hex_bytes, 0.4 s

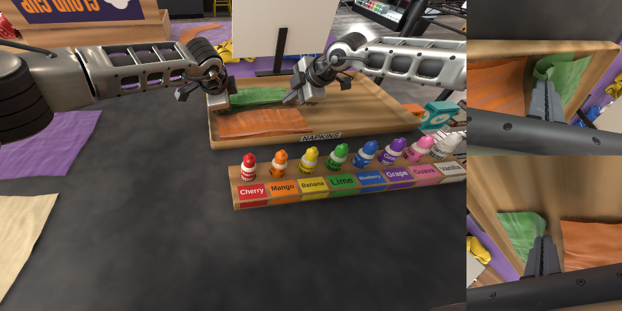R 163 332 529, -33 82 47, 11 53 -84, 2. L -19 332 505, 19 82 54, -11 -53 84, 2. Base. Head -8 48. Camera 367, 0 74 67, 100 0 0

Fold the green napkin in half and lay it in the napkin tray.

80383B7D37B7809809FFF7E179E7BA84080D7DBFFF800800800800800
